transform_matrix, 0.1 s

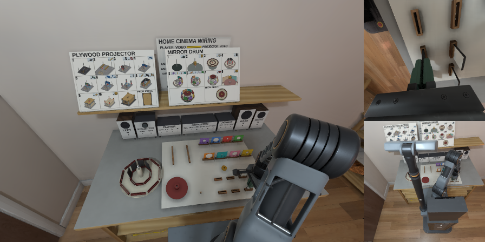R 319 -219 71, 1 -1 -100, 100 1 1, 3. Base. Head -6 39. Camera 25 158 740, 77 -8 -63, -10 -100 0
matrix: -0.006 1.000 0.006 0.319 1.000 0.006 -0.008 -0.219 -0.008 0.006 -1.000 0.071; gripper: 0.003
base: 0.000 0.000 0.000
head: -0.100 0.682

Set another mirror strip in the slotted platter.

matrix: 0.049 0.999 0.011 0.322 0.999 -0.049 0.005 -0.200 0.005 0.010 -1.000 0.087; gripper: 0.000
